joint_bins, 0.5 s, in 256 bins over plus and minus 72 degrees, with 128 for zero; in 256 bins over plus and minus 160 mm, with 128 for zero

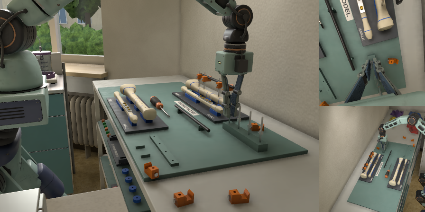R joints 16 52 10 72 -9 57 -93, 633 -107 77, 0 0 -100, 100 -4 0, 11. Torso joints 348. Base. Camera 131 -843 357, 32 90 -29, 94 -34 0

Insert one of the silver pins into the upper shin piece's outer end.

128 122 129 128 129 134 128 11 128 128 128 128
